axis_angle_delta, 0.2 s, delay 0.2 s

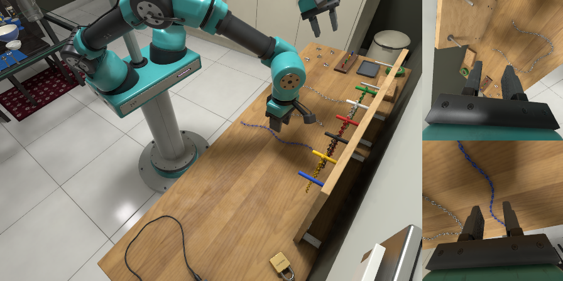R 720 76 875, 3 -2 -100, 2 -100 2, 36. L 697 282 1097, 50 5 -86, -78 -40 -48, 36. Camera 988 -419 1472, -50 39 -78, 69 72 -9

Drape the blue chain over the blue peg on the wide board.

right position: -0.1 0.1 -1.4; rotation: 0.32 0.33 -0.89 3.9
left position: 0.0 0.0 0.0; rotation: -0.52 0.79 -0.33 0.1
